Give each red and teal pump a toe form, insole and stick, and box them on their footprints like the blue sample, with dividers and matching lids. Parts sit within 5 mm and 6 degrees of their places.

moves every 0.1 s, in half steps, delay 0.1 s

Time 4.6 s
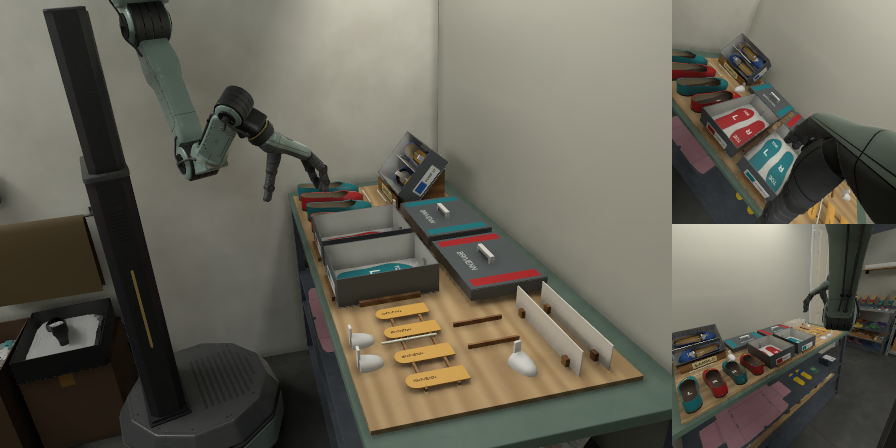C525 R465617557500600500590500543115t519487648i527625649m505626650r484626645e397606598

hold
R507498505500504500500
R518494513500508500500
R536492527500516500500
R557492542500524500500
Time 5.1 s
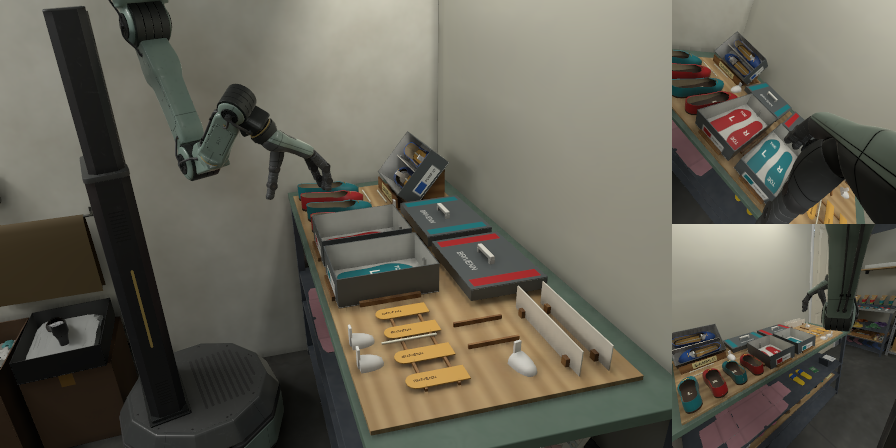C525 R468616559500600500592500539115t519487648i527625649m505626650r484626645e398606599

R575492553500532500500
R584496562500538500500
R589498565498540498500
R591500565498540498500
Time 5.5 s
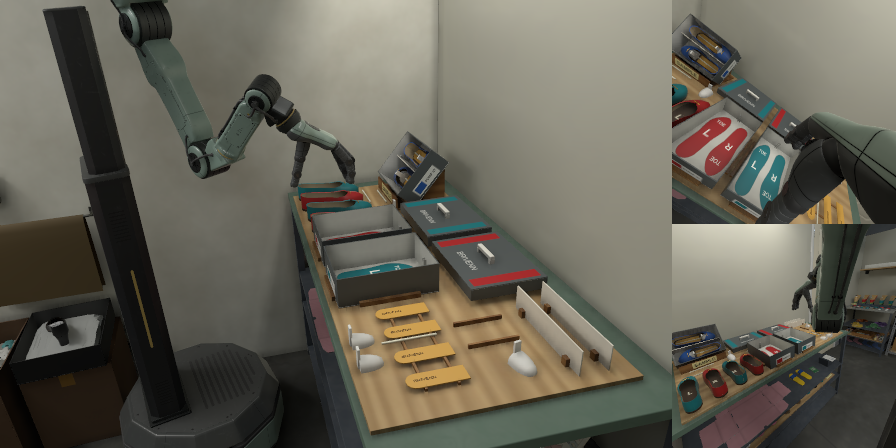C525 R484615571499600500599501514115t519487648i527625649m505626650r484626645e403607607

R586502562500538498500
R577508555500536498500
R561510543500528498500
R541508528500518498500
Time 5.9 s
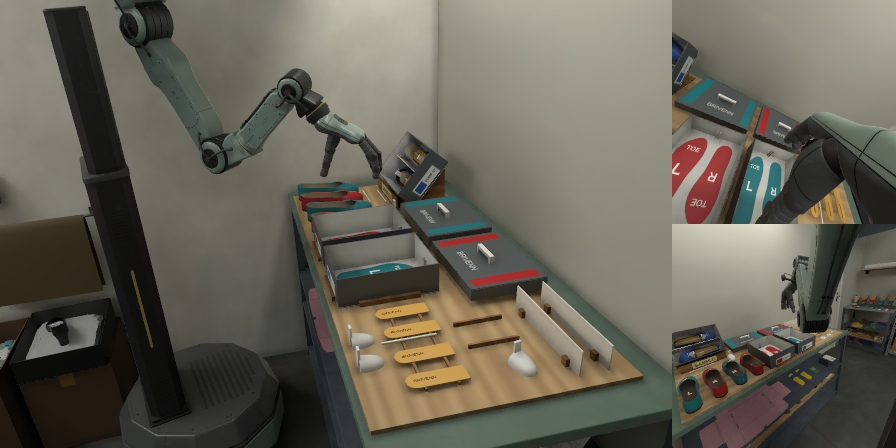C525 R504616585499600500599501484115t519487648i527625649m505626650r484626645e411607618

R521504515500510498500
R507500505
hold
hold
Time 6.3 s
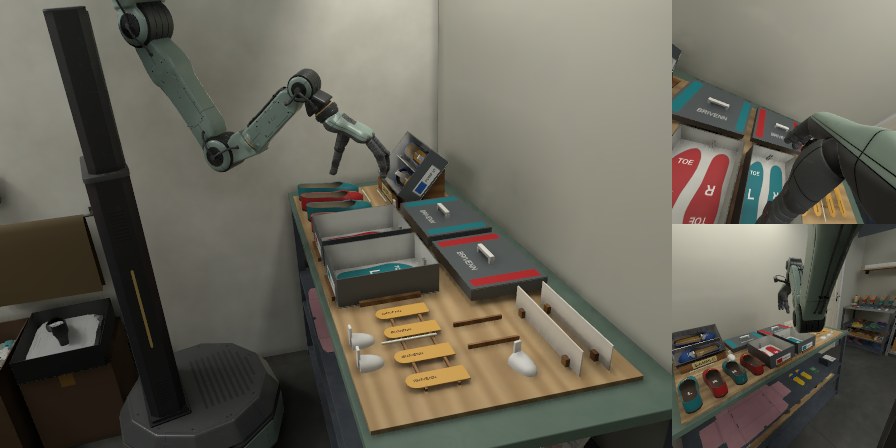C525 R506617587500600500598500480115t519487648i527625649m505626650r484626645e412607619

hold
Ri498500500m500490500r500497500
R500500500i496500500m500464493r500471500
Ri494500499m501438469r501436480
Ri494500499m502444451r502433450
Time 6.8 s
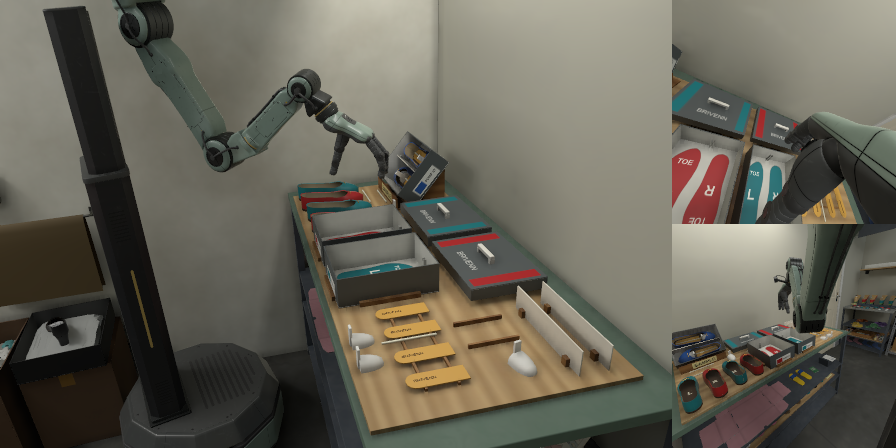C525 R506617587500600500598500480111t519487648i525625649m505609649r484616646e412607619

Rm504469452r503459443
Rr502487462
hold
Rm500500497r500500493
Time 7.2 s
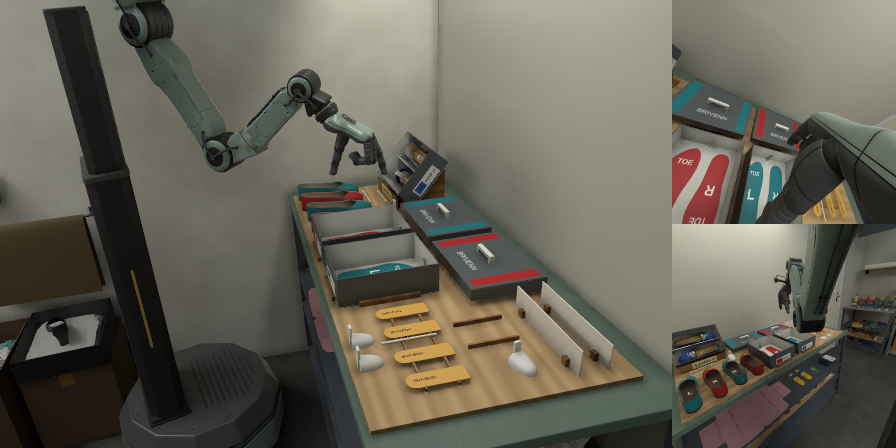C525 R506617587500600500598500480083t520487647i519625648m508553593r487548588e412607619

Rm500500498r500501495
hold
R501498506500502500500t500503501i500490502
R504496514500504500500t500507501i500487502
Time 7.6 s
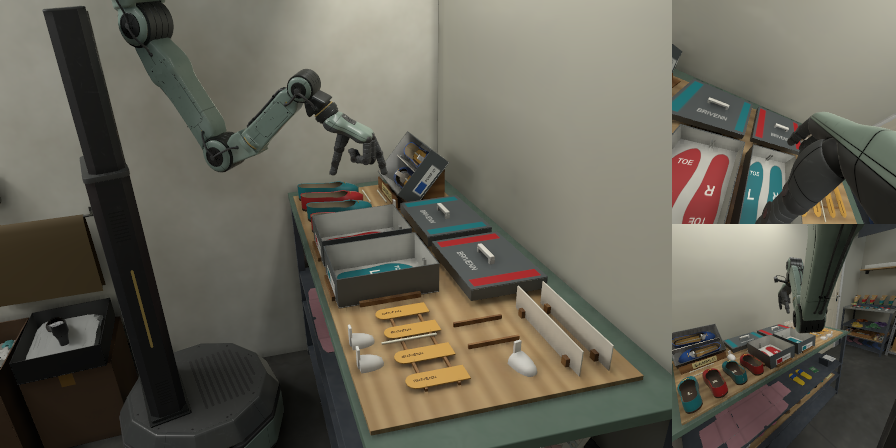C525 R506617587500600500598500480083t520487647i519625648m508553590r487548580e412607619

R507496521500508500500t500509501i500486501
R510496529500510500500t500510500i500489500
R512496539500514500500t500510500i500490500
R515494546500518500500t500510500i500490500
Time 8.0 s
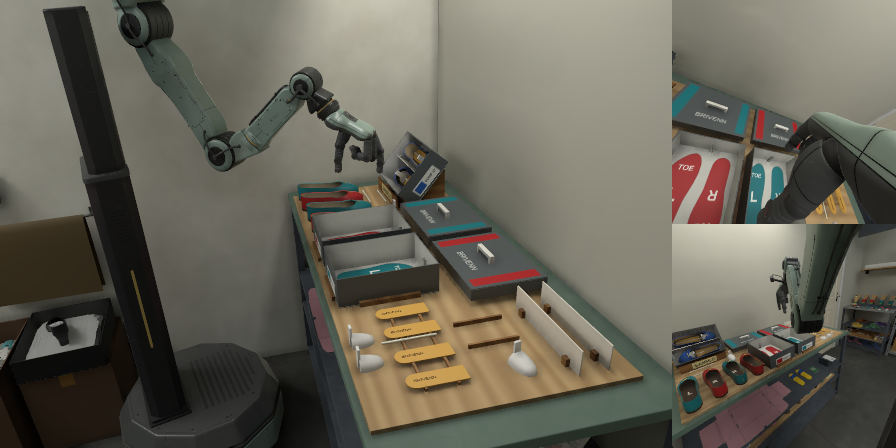C525 R508616591500600500597500475064t520497649i519608650m508553590r487548580e412607622

R518494554498520500500t500510500i500489500
R520496562498522500500t500511500i500489500
R520498566500524500500t500511500i500489500
R522500565500526500500t500511500i501490500
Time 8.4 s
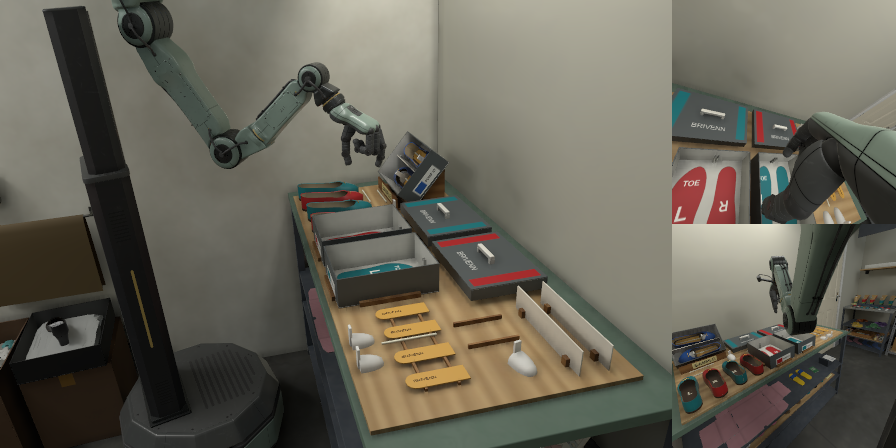C525 R512615604500600500591500458041t520512649i519592650m508553590r487548580e415607631

R522500565500526500500t500510500i501490500
R522500567500524500500t500510500i501490500
R522500567500524502500t500510500i500495500
R522500567500526500500t500510500i500496500
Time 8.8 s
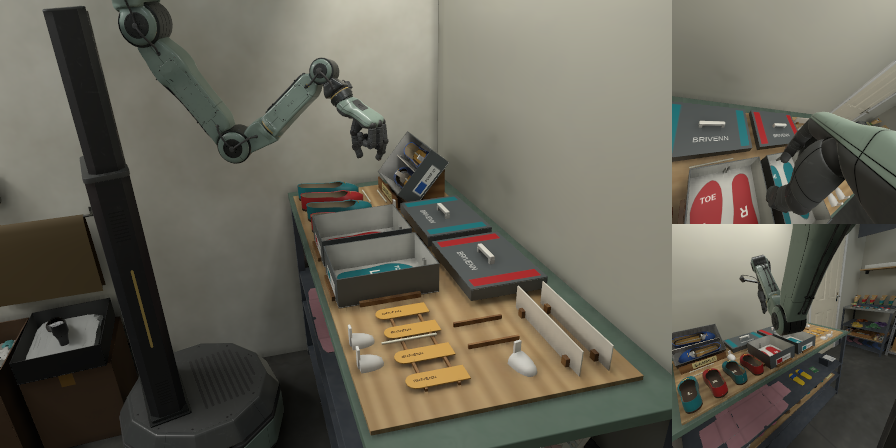C525 R517615619500600500581500441022t520525649i521580650m508553589r487548580e420605639

R522498567500526500500t500503499i500495499
R522500567500524500500t501514496i503482495m500500497r500500497
R522500567500524500500t500502500i500501500m499500500r499500500
R522500567500526500500t499501501i499506502m500500501r500500501
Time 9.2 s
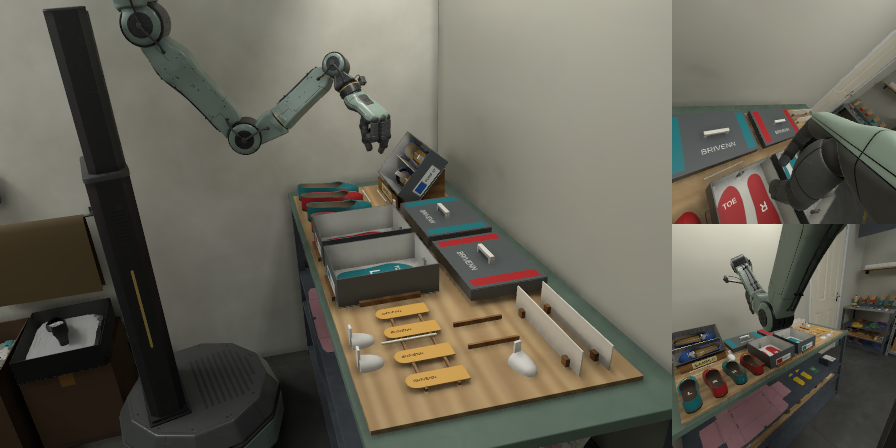C525 R522615634500600500568500426004t520537647i522568647m508553588r487548578e426601648

R522498567500526500500t500502500i500501500m500500501r500500501
R522500565500524500500t501515496i502484495m500500496r500500497
R522500565500524500500t500499501i499503501m500500501r500500501
R522500567500526500500m500500502r500500501
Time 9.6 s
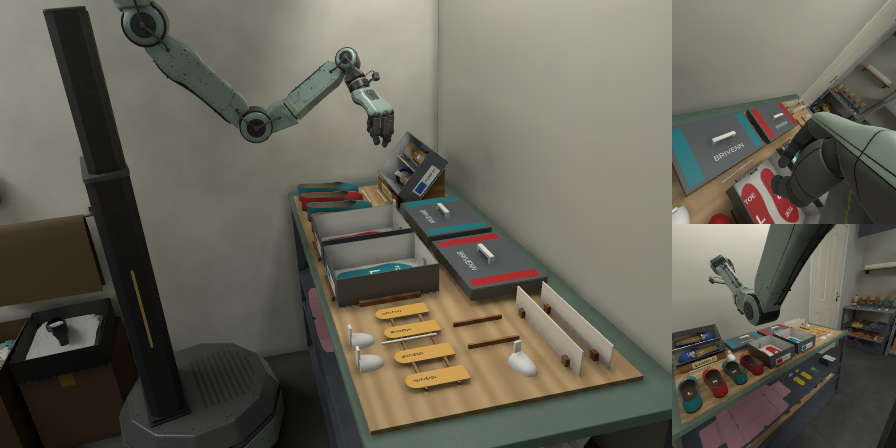C525 R527615646500600500554500416000t520541647i522568647m508553588r486548578e431596655

R521500568500526500500
R522500565502524500500
R522502561502522500500t500499500i500501500
R519504560500522500500
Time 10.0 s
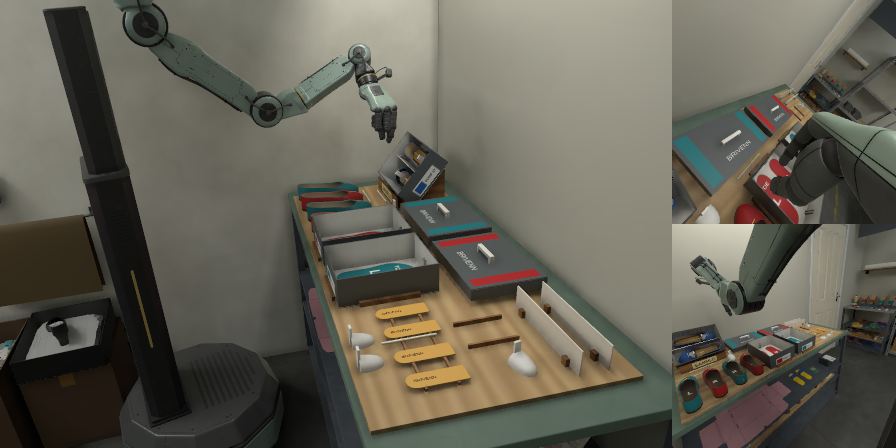C525 R532615661500600500536500407010t520536649i521577650m508553590r486548579e439587664

R516504552500520500500
R515504542502516500500
R511504533502512500500
R508504523500508500500
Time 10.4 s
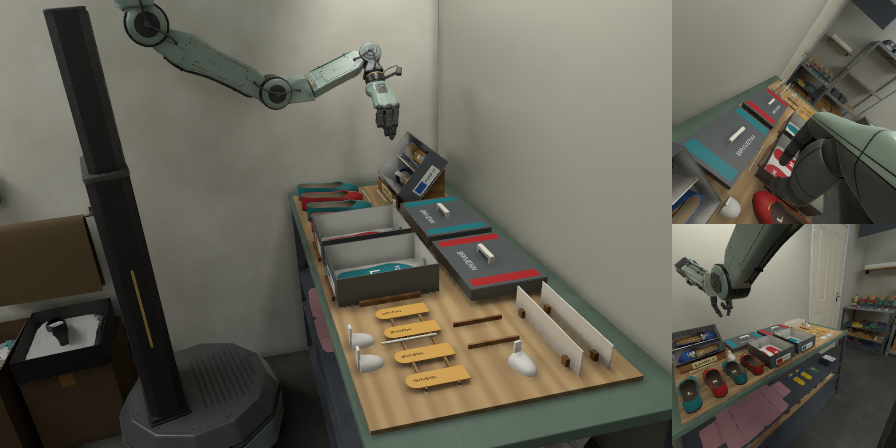C525 R536616673500600500522500402011t520535649i521577650m508553590r486548579e446575672

R506502515500506500500
hold
R500500502
hold
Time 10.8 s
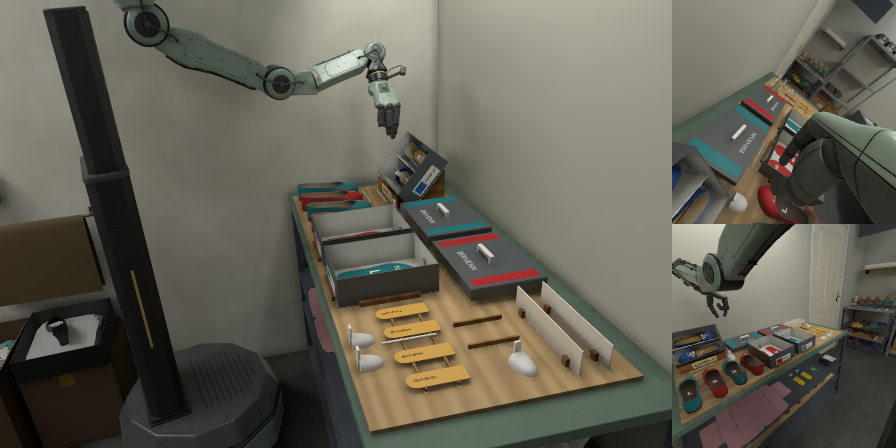C525 R537617676499600500517500401011t520535649i521577650m508553590r486548579e448570674

hold
R500502500
R500510500e500512498
R500522500e500524498
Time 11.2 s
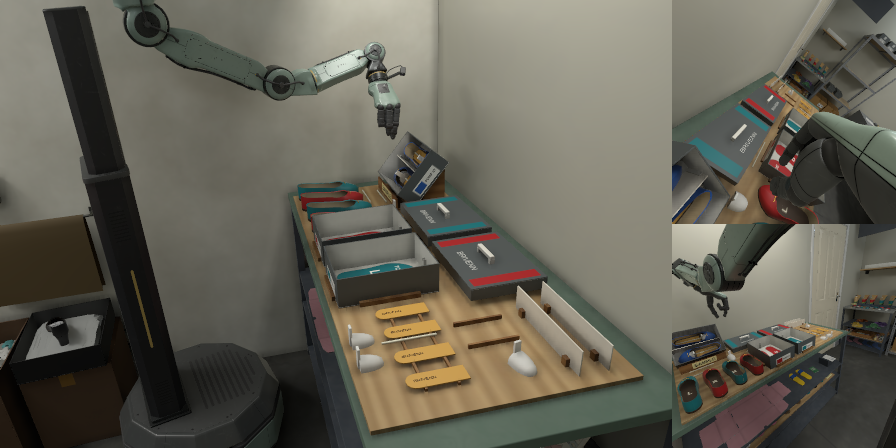C525 R537618676500600500517500401011t520535649i521577650m508553590r486548579e448571674

R500532500e500534500
R500540500e500540500
R500550500e498544498
R500552500e498544498
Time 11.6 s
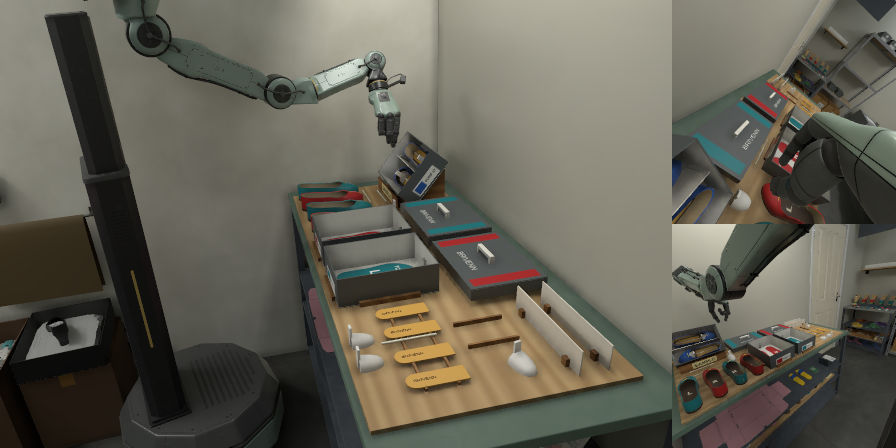C525 R537627676500600500517500402011t520535649i521577650m508553590r486548579e448579674

R500544500e500542500
R500542500e500542500
R500542500e500544500
R498544500e500544500
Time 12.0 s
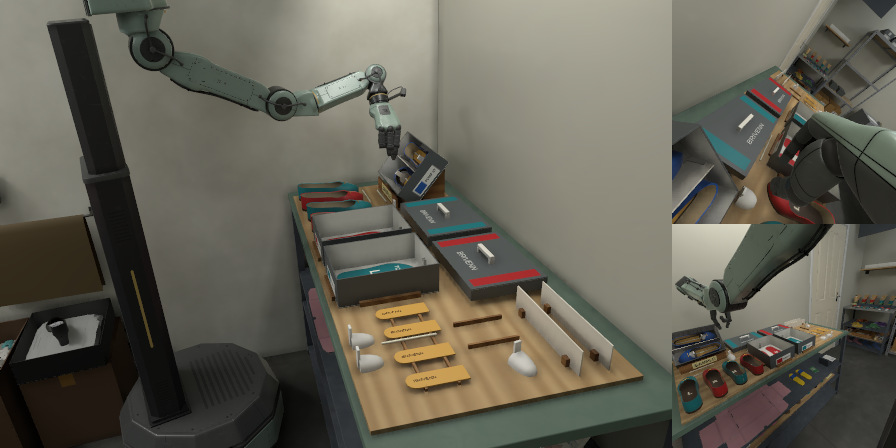C525 R537636676500600500517500401011t520535649i521577650m508553590r486548579e448586674

R500540500e500542500
R500542500e500542500
R500540500e500542500
R500542500e500544500
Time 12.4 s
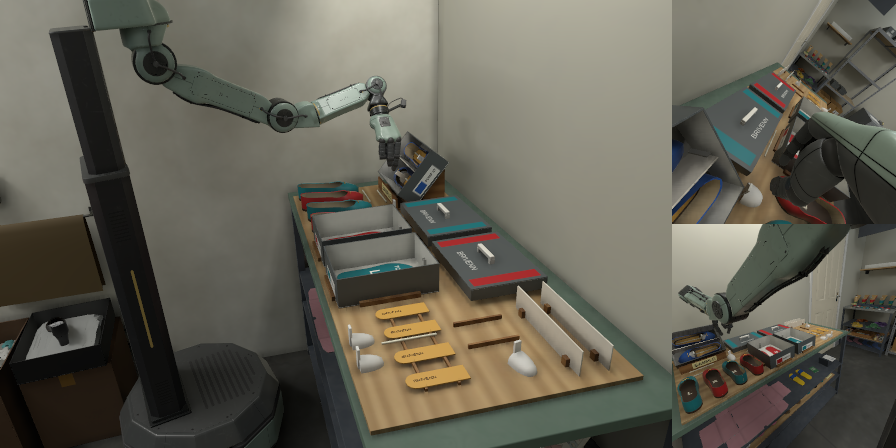C525 R537645676499600500517500401011t520535649i521577650m508553590r486548579e448596674

R500540500e500544500
R500542500e500544500
R500544500e500544500
R500544500e500544500
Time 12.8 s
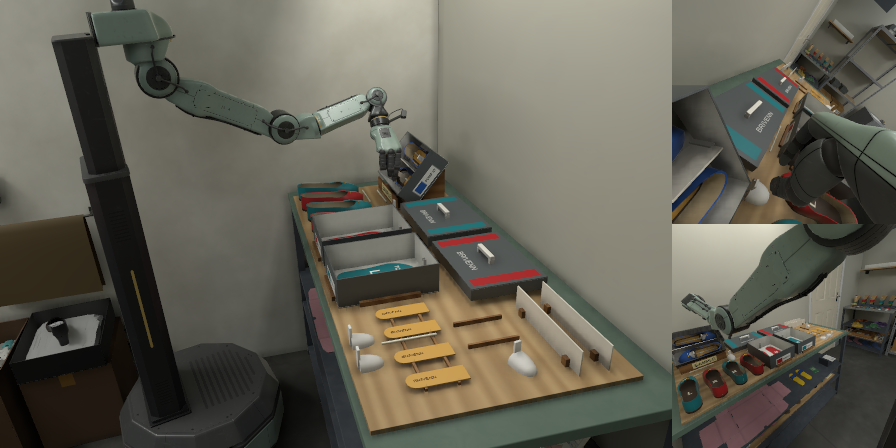C525 R537655676500600500517500401011t520535649i521577650m508553590r486548579e448606674

R500542500e500544500
R500538500e500544500
R500532500e500542500
R500522500e500530500
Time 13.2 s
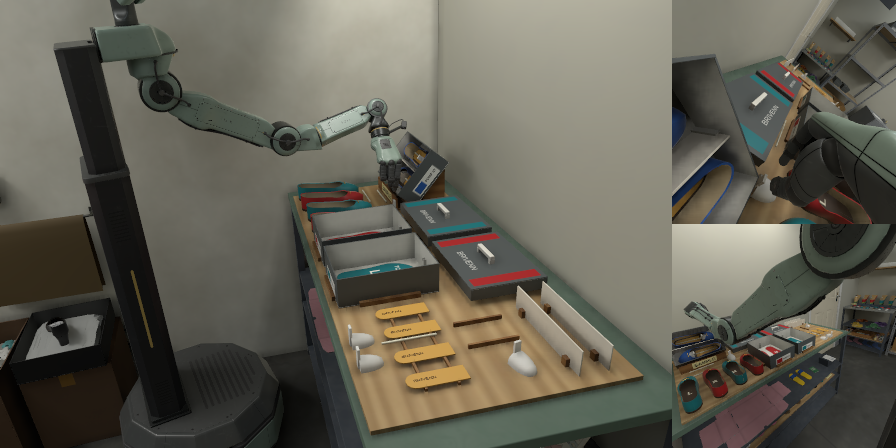C525 R537664676499600500517500401011t520535649i521577650m508553590r486548579e448615674

R500510500
hold
hold
hold
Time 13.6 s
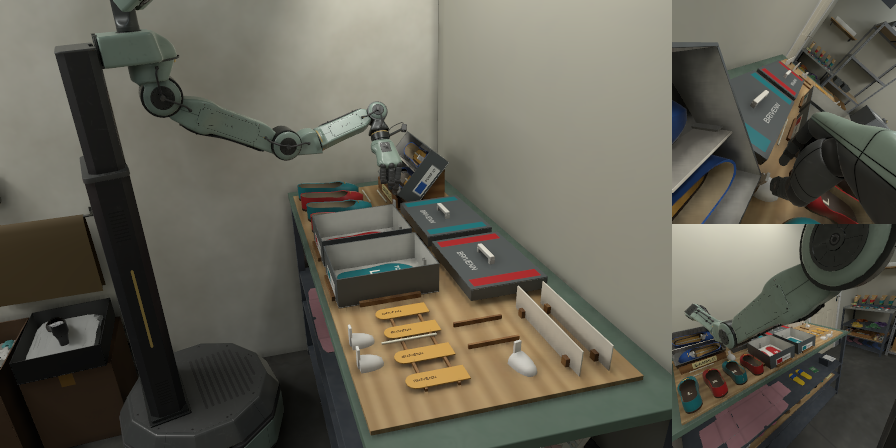C525 R537666676500600500517500401011t520535649i521577650m508553590r486548579e448619674

R502516500500498500500
R504530499
R502540498502498502500
R500542498
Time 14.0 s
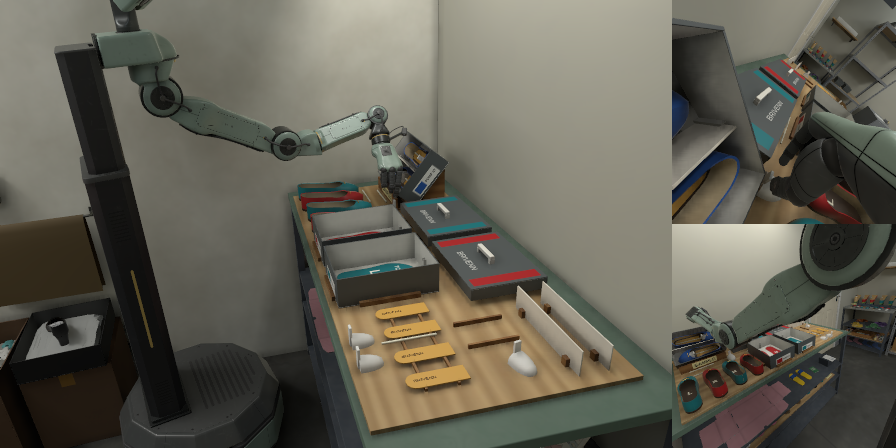C525 R537671676499600501519501402011t520535649i521577650m508553590r486548579e448619674

R500536498500500500500
R500526500
R500514502
hold
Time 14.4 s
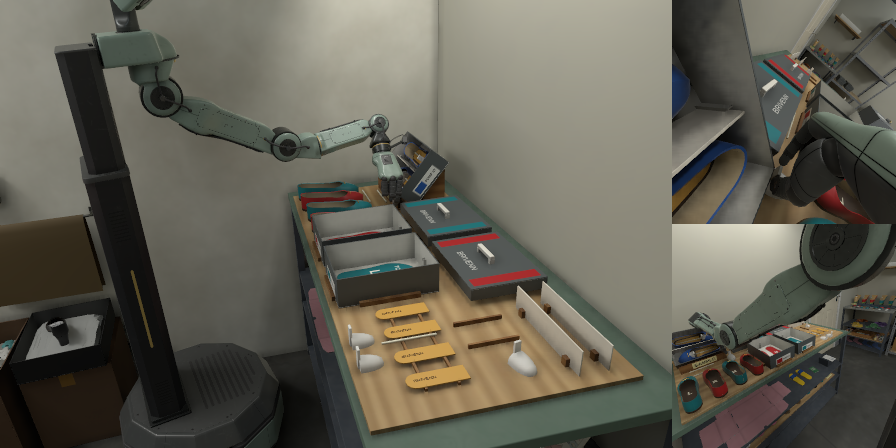C525 R537677676499600501518501402011t520535649i521577650m508553590r486548579e448620674

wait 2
Rt500503500i500498500
Rt500506500i501494500
hold
Rt500505500i501494500
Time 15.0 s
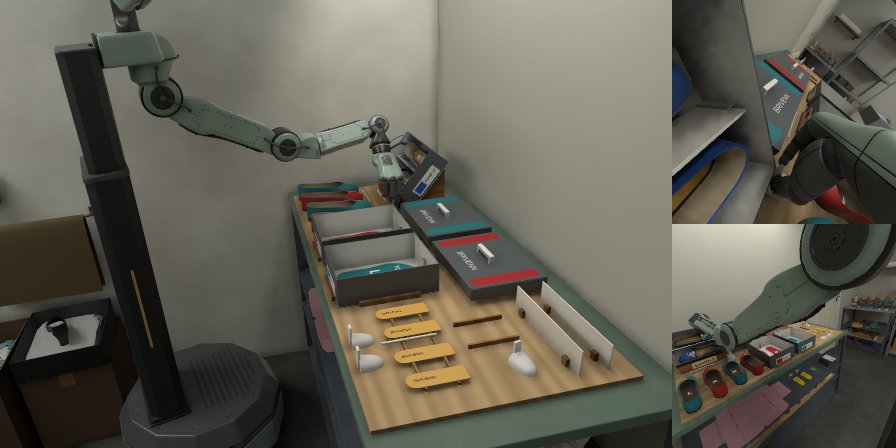C525 R537677676499600501519501402007t520538649i521574650m508553590r486548579e448620674

Rt500502499i500498499
Rt500505498i500494498m500500498r500500498
R500500500t501507498i501493498m500499496r500500496
hold
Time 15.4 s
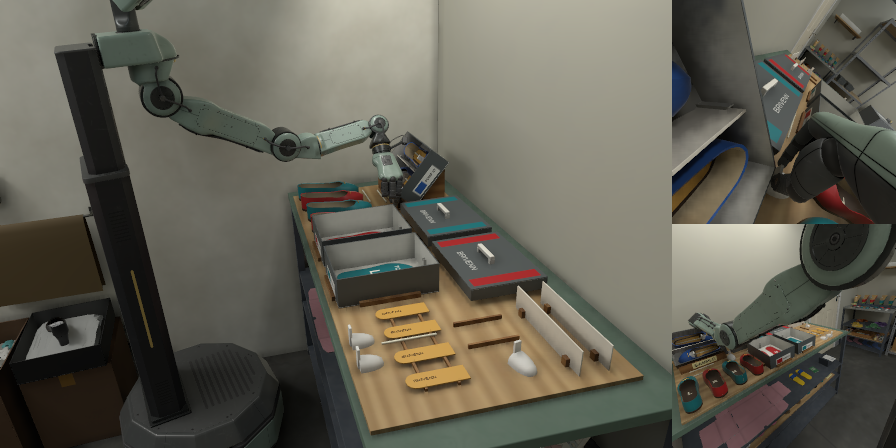C525 R537677676499600501519501402003t520540649i521572650m508553589r486548579e448620674

Rm500500496r500500496
Rm500500496r500500497
Rt500506498m500500496r500500497
R500498500m500500496r500501497
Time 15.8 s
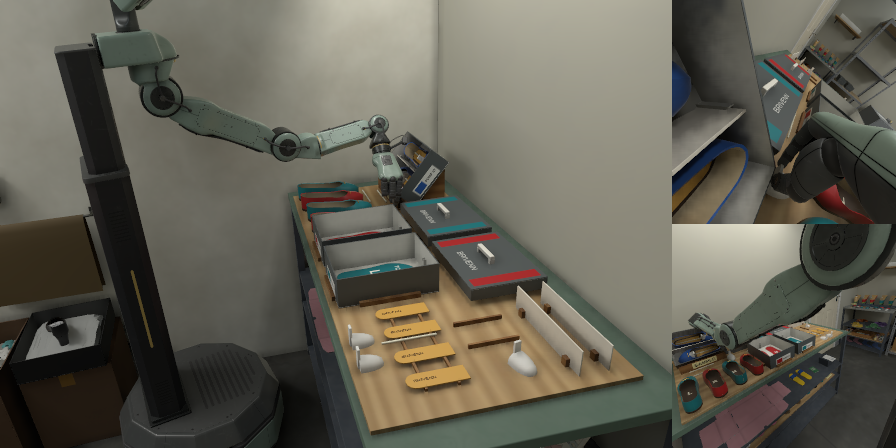C525 R537677676499600501519501402002t520541649i522571650m508552584r486548574e448620674

R500484500
R500464500m500500497r500501498
R500434500
R498412500t501506499m500501498r500501498
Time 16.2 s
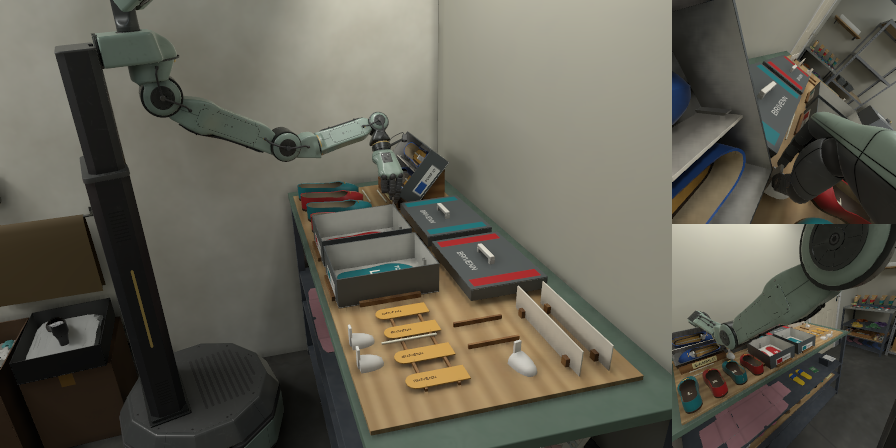C525 R537673676499600501519501402002t519541648i522571650m508552580r486550571e448620674

R495416505500494500500
R491432509500486500500
R482458517500472500500
R471480525498458500500
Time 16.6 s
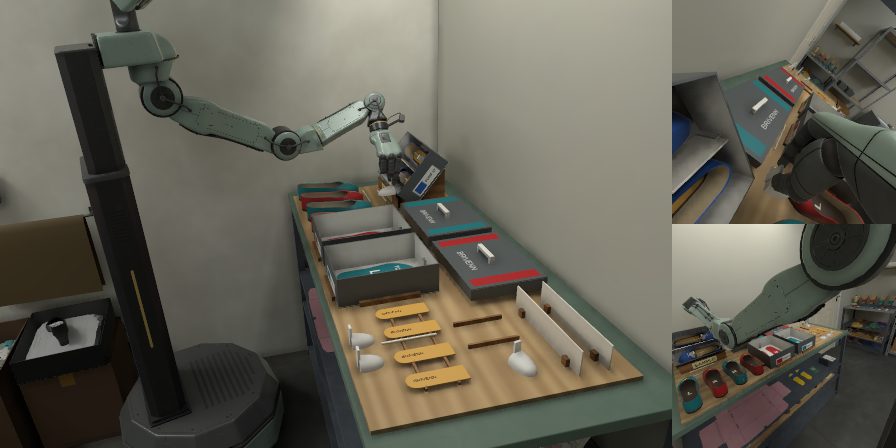C525 R536654678500600501526501403003t519541649i522571650m508553578r486551569e446622675

R462494532498446500500
R459502537500440500500
R457506539500438502500
R457508539500436500500
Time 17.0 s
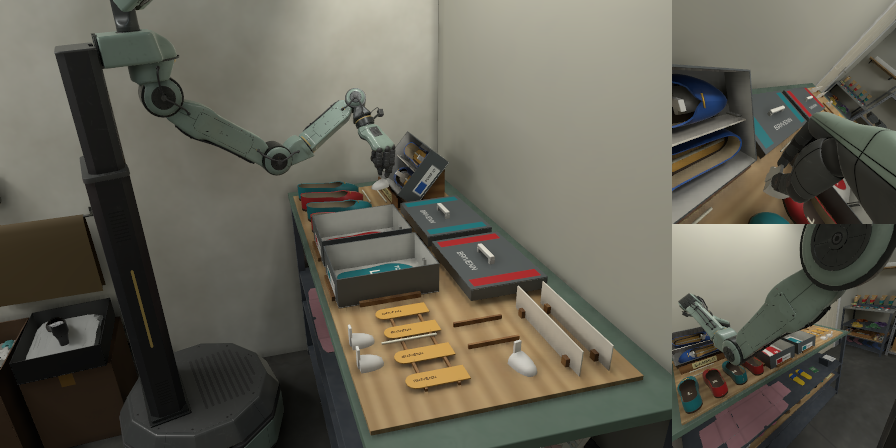C525 R529653684500600500558500419003t519541649i522571650m508553578r486551569e437633674

R455508539500432500500
R453508540500432500500
R455506539500434500500
R456506541500434502500
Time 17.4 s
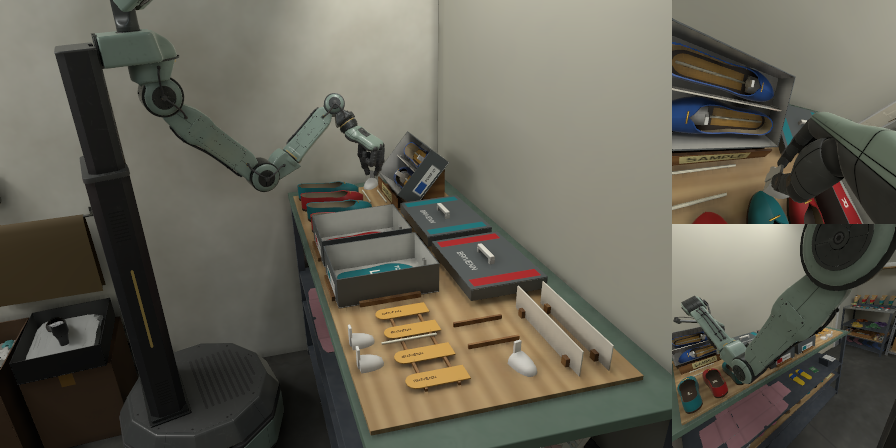C525 R518655694500600499593500463003t519541649i522571650m508553578r486551569e424647670

R456506541502432502500
R455508539502432502500
R455508539502434500500
R455506539502432500500
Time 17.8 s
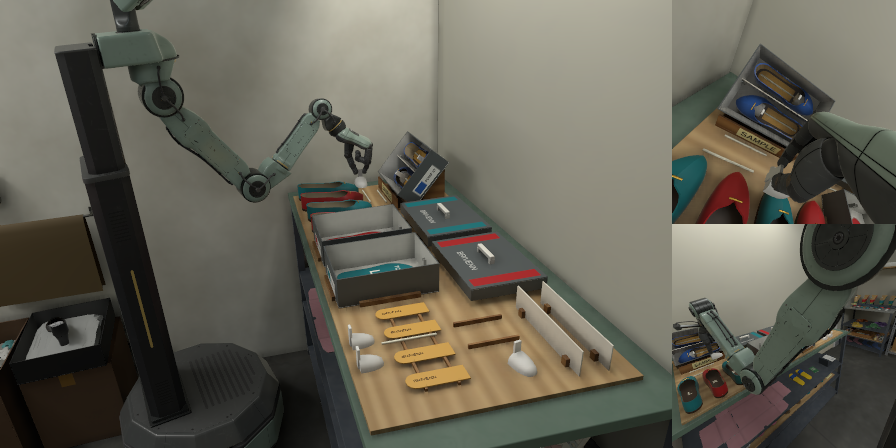C525 R509656702500600499600500507003t519541649i522571650m508553578r486551569e418652667

R456506541500432502500
R458508541500432502500
R457508539502432502500
R455506539503434504500
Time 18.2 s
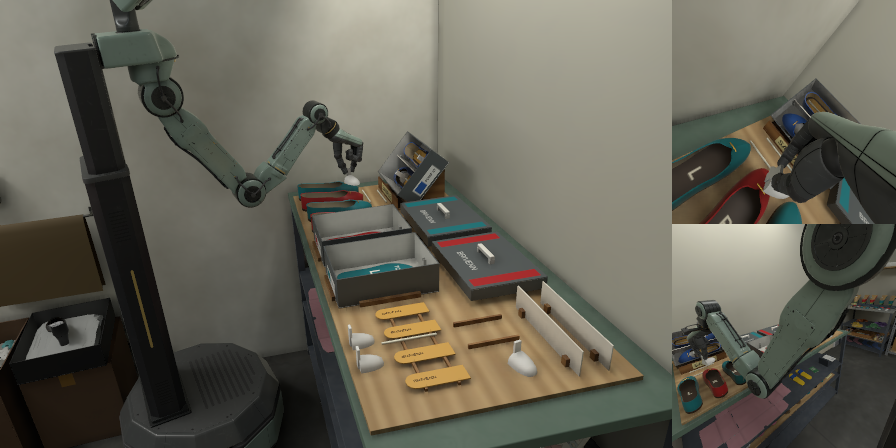C525 R500657711502600498583500556003t519541649i522571650m508553578r486551569e415654664

R455506539503434504500
R458506541502432502500
R458508541500432502500t502506498
R457510539501434504500
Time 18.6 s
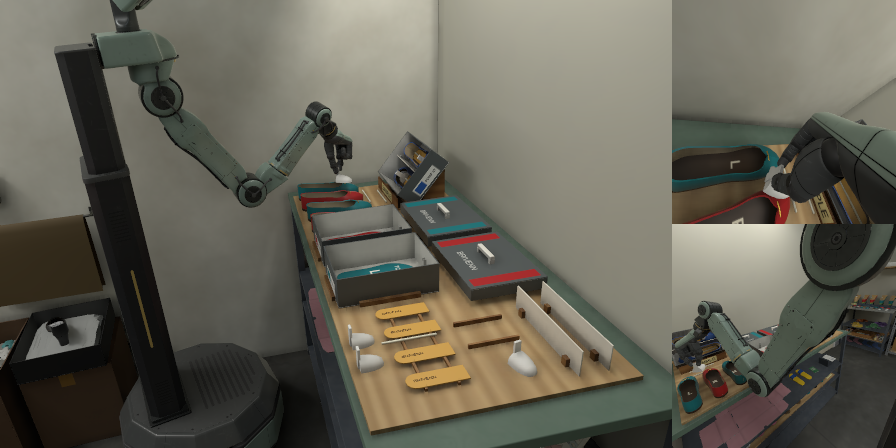C525 R489658721502600500539499592003t519541649i522571650m508553578r486551569e418653664

R461514536501440504500
R466518531501448504500
R475518522500462502500
R484516515502474502500
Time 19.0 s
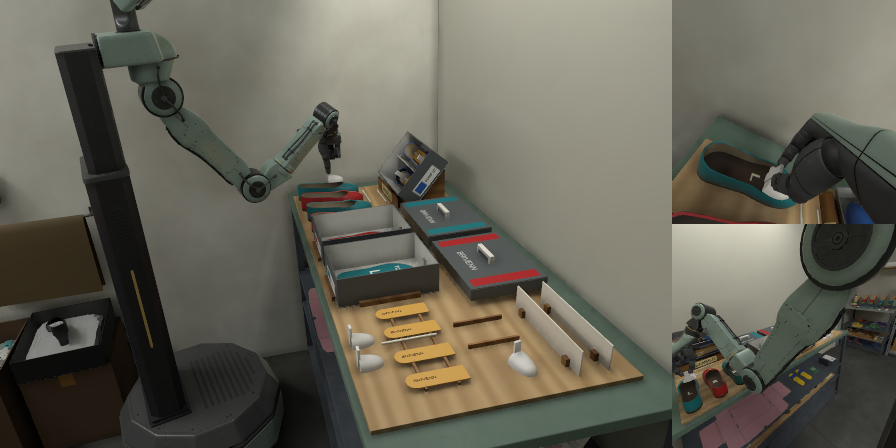C525 R481661727501600500501500600003t520541648i522571650m508553578r486551569e420651666

R491512507502486502500
R496504503
hold
hold
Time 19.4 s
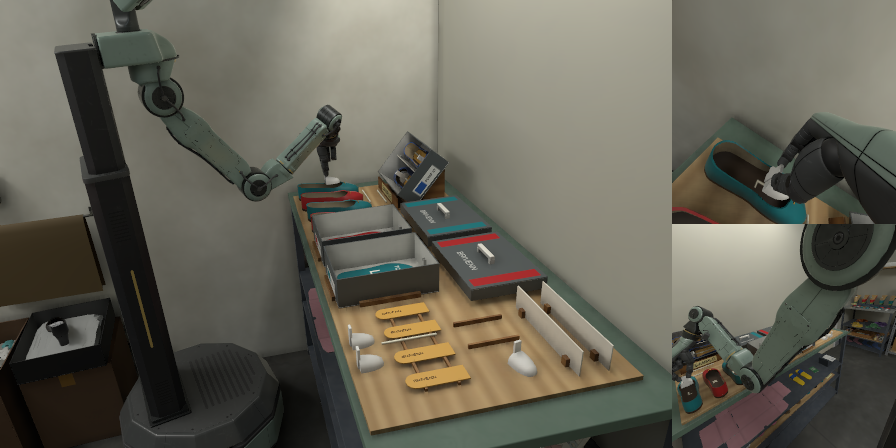C525 R479664730501600501488499599003t520541648i522571650m508553578r486551569e420650667

R504510499502496500500
R506520501504492497500
R504534501
R504544501
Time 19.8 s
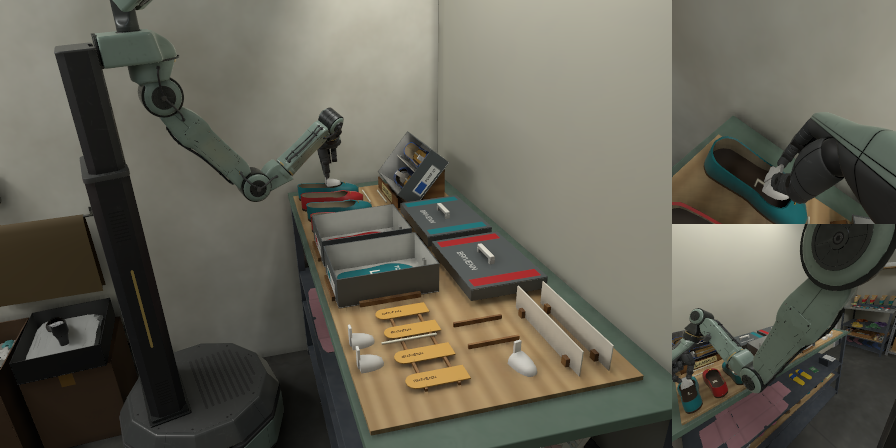C525 R480668730502600503485498599003t520541648i522571650m508553578r486551569e419651667

R512538502
R523526503
R531514505
R533506507
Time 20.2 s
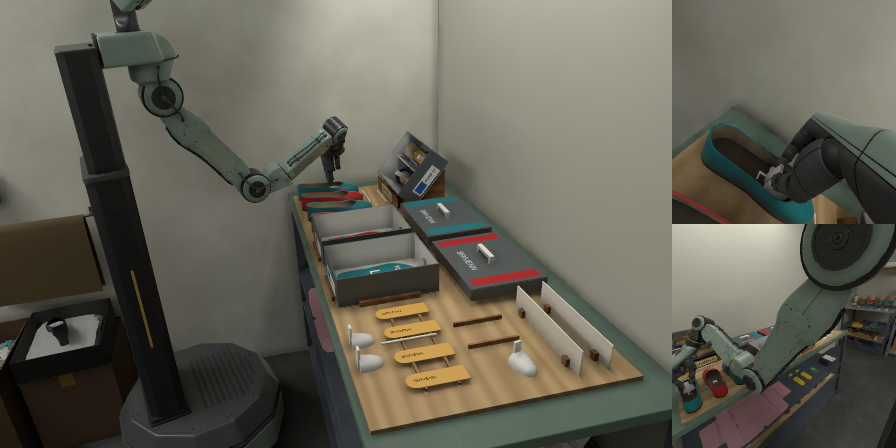C525 R483674730501600503485498599003t520541648i522571650m508553578r486551569e420651666

R531502505
R523502503
hold
hold
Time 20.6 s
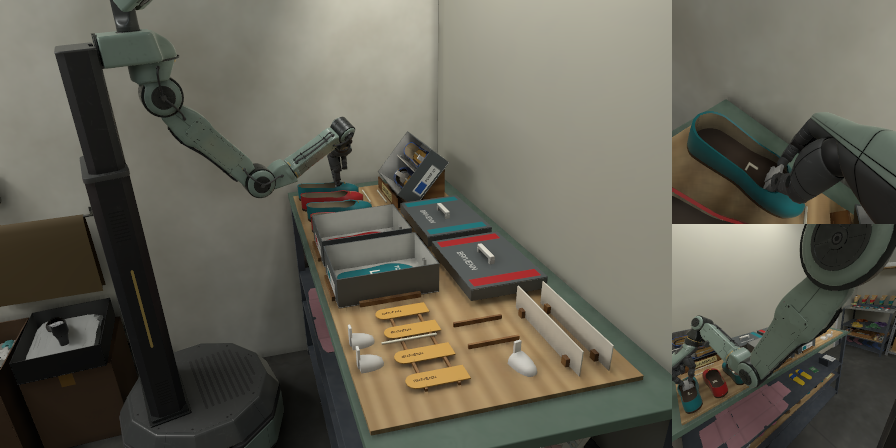C525 R489675731501600503485498599003t520541648i522571650m508553578r486551569e424648667

R500500500
hold
Rt500504499i500495498
Rt500501500i500498500
Rt500499500i500501500
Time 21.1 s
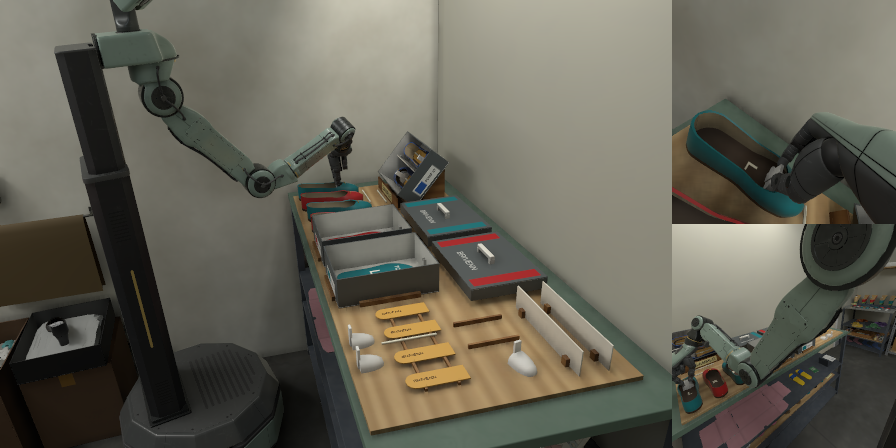C525 R489675731502600503485498599003t520540649i521571650m508553578r486551569e424648667

hold
Ri500501500
Rt500499500i500501500
Rt501497500i500503500
Rt501496500i500504500
Rt500498500i499504500m500500502r500499503
Rm500501504r500499506
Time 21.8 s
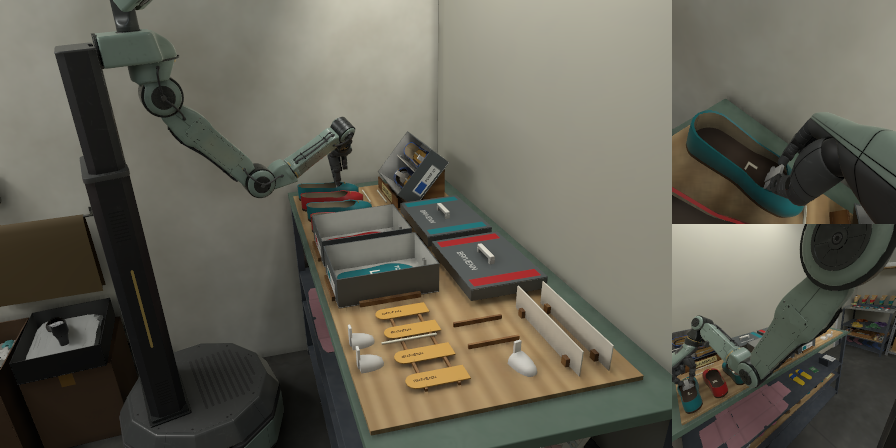C525 R489675731502600503485498599009t521536649i522575651m508553578r486551569e424648667

R500498500t499500500m500501504r500499506
R501482496500502500500m500500502
R504466487500508500500m500500502
R508466471500520502500i500499500m500500503r500499503
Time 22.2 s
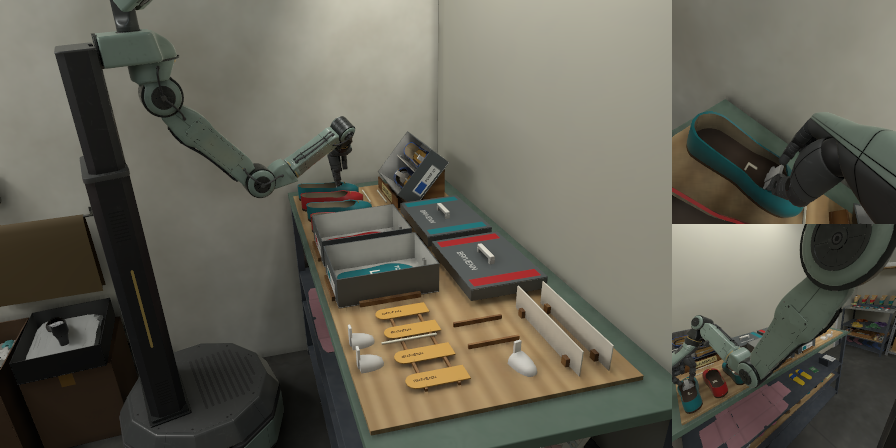C525 R489674731502600503485498599011t520536649i521578651m508554582r486549575e424647667

R510476458501528504500r500499503
R510492458500528502500m500500503r500500503
R507504467498522502500m500500503r500500502
R504506483498512502500
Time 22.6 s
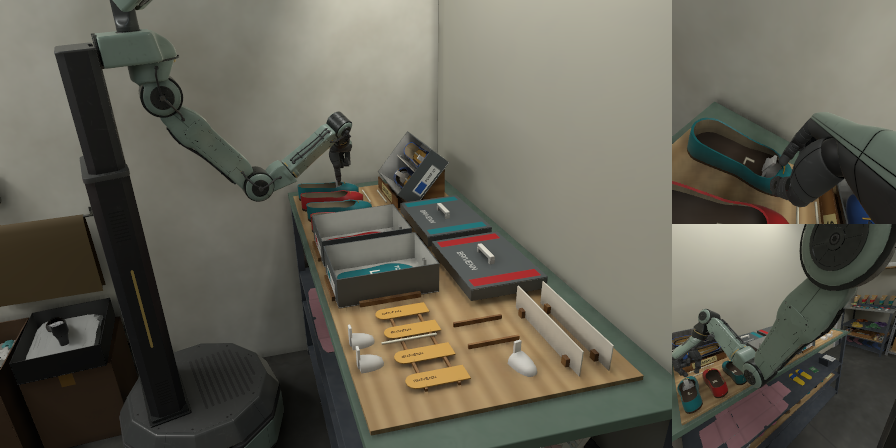C525 R491668723501600503503497600011t520536649i521577651m508554585r486548578e423650663

Rm500500502
Rm500499502
R500500500
R500498498t499501500i500497499m500499501
R500492488500506500500
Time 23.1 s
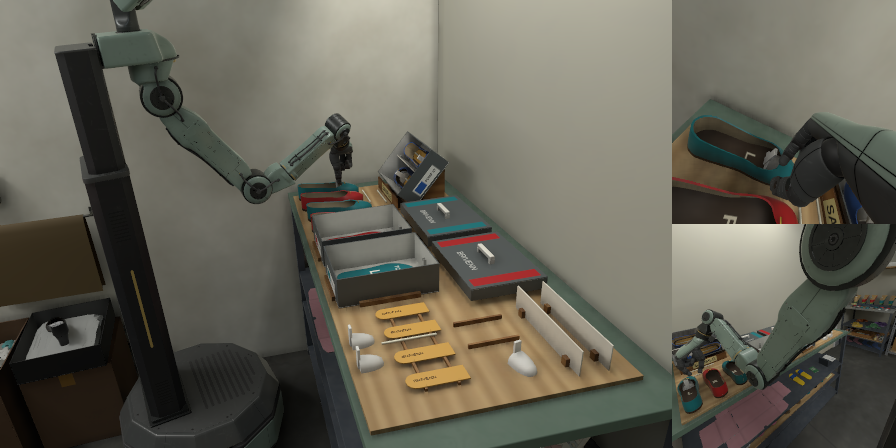C525 R491669721500600502509498600010t520536649i521577651m508553589r486548579e422651662

R502486473500516502500t500505499i501494499m500500498r500500498
R503486451500530502500t500502500i500499500m499500500r500500501
R506488430501544504500t500502500i500499500r500501500
R507496414501552504500t500499501i500502501r500500501
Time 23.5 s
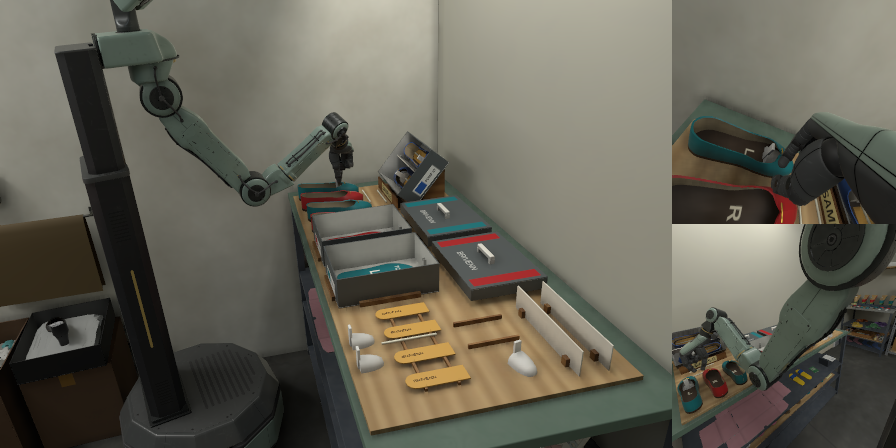C525 R492666713499600503526498597005t520539648i521572650m508553588r486548579e418654657

R506502406501556504500m500500501
R506506404501558506500
R507506404501558506500
R507506404501558504500
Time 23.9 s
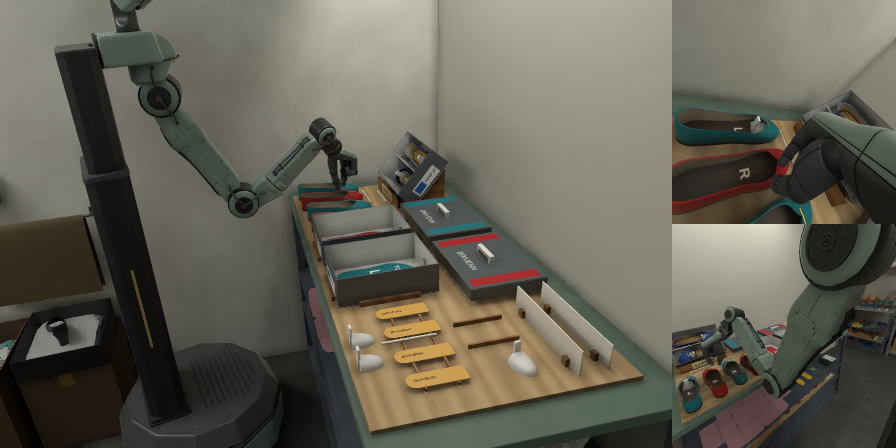C525 R493666695497600505559498580006t519538649i521574651m508553590r486548580e411659651

R507506402503558504500
R506506404503558504500
R506508406503558504500
R507518414503552504500
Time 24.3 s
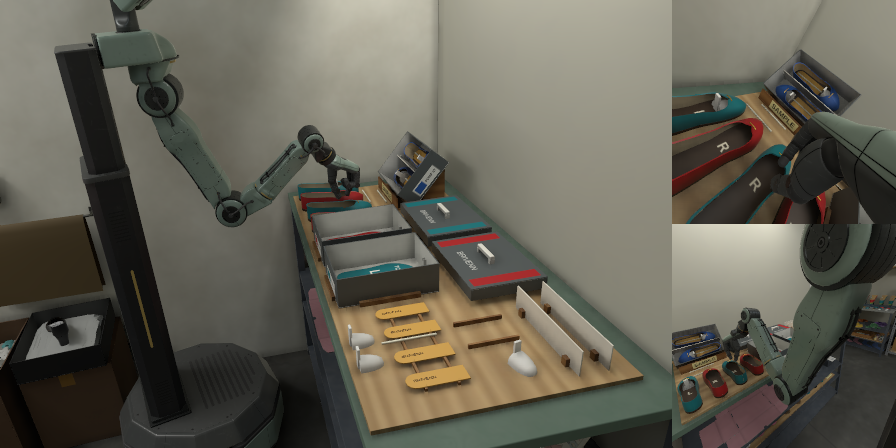C525 R494668672497599510591498542006t519538649i521574651m508553590r486548580e401663644

R505528426500544502500
R504534449500530500500
R502534473500516500500
R500522490498508500500
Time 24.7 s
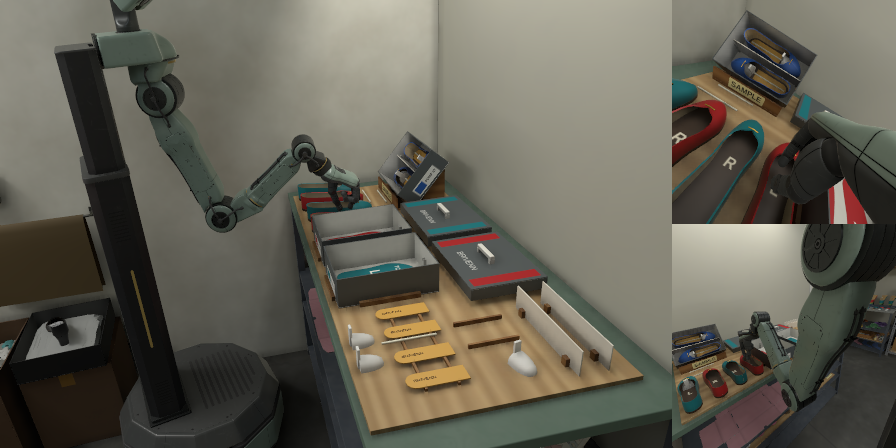C525 R496674658499599513599499514006t519538649i521574651m508553590r486548580e395665642

hold
hold
hold
R500514502
